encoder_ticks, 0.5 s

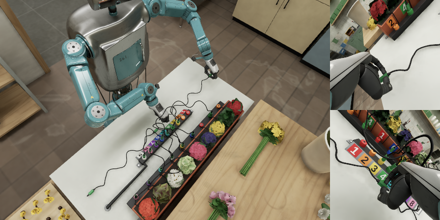R joints 79 28 -101 115 31 -84 96, 453 -80 890, 0 -4 -100, 100 -1 0, 1, tips 18 34 106, 18 57 108, 6 44 63. L joints 27 68 -38 113 38 -57 44, 471 370 887, 1 5 -100, -100 0 -1, 1, tips 18 -35 106, 19 -57 108, 7 -45 63. Torso joints 336. Base. Camera 790 -507 1945, -30 40 -87, 74 67 5
2944,2370,897,3354,2396,1095,3137,1,18,34,106,18,57,108,6,44,63,2351,2816,1620,3331,2477,1399,2544,1,18,-35,106,19,-57,108,7,-45,63,336,0,0,2048

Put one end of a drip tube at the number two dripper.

2961,2506,991,3443,2438,1243,3163,0,20,49,98,21,43,99,6,44,64,2382,2822,1685,3396,2472,1366,2723,0,19,-50,97,21,-43,99,7,-44,63,337,0,0,2048
